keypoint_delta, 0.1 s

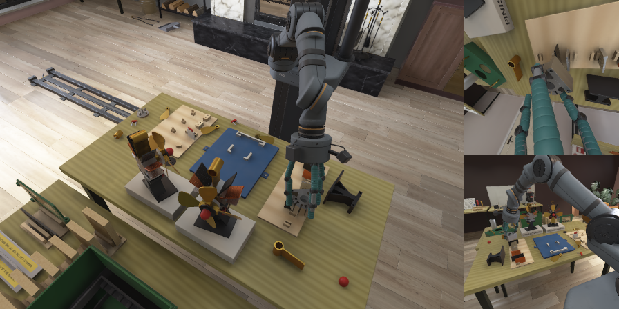R 211 645 418, 2 88 -48, -4 48 88, 78. Base. Camera 745, 1 73 69, 100 -1 0

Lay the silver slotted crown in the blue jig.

R471498539482509512497495495
